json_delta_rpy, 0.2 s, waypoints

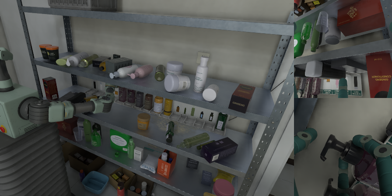R 854 -259 1227, 97 -23 6, 6 0 -100, 55, tips 0 -52 147, 22 13 151, -25 15 152. L 327 394 1026, 46 -24 -85, 2 96 -27, 142, tips 0 82 147, 71 -41 147, -71 -41 147. Base. Camera -417 -1022 1766, 81 38 -44, 45 -89 5

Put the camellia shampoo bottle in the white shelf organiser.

{"right": {"position": {"x": -0.1, "y": 0.6, "z": -2.2}, "rotation": {"roll": 0.3, "pitch": -0.3, "yaw": -1.0}, "grip": 0.28, "thumb": {"thumb_x": 0.0, "thumb_y": -0.3, "thumb_z": 0.3}, "index": {"index_x": -14.1, "index_y": -7.8, "index_z": -5.2}, "middle": {"middle_x": 14.6, "middle_y": -8.8, "middle_z": -5.0}}, "left": {"position": {"x": -0.6, "y": 0.8, "z": 0.2}, "rotation": {"roll": -0.5, "pitch": -0.5, "yaw": 0.1}}, "base": {"forward": 0.4, "left": 0.0, "turn_left": 0.0}}
